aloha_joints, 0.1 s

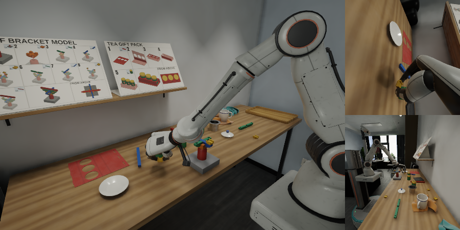R joints -36 21 123 -135 22 87, 602 292 53, 49 -34 -80, 57 82 0, 9, tips 21 43 177, 22 85 178, 9 62 92, -14 58 81, -30 58 74. Torso joints 478. Base. Camera -29 634 536, 78 -52 -34, -56 -83 -1
[-0.631, 0.368, 2.141, -2.356, 0.387, 1.522, 0.07, 0.021, 0.043, 0.177, 0.022, 0.085, 0.178, 0.009, 0.062, 0.092, -0.014, 0.058, 0.081, -0.030, 0.058, 0.074, 0.478, 0.000, 0.000, 0.000]

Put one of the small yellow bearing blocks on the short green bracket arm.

[-0.638, 0.337, 2.150, -2.229, 0.395, 1.419, 0.00, 0.022, 0.057, 0.173, 0.024, 0.072, 0.174, 0.009, 0.063, 0.089, -0.014, 0.060, 0.079, -0.030, 0.059, 0.072, 0.478, 0.000, 0.000, 0.000]
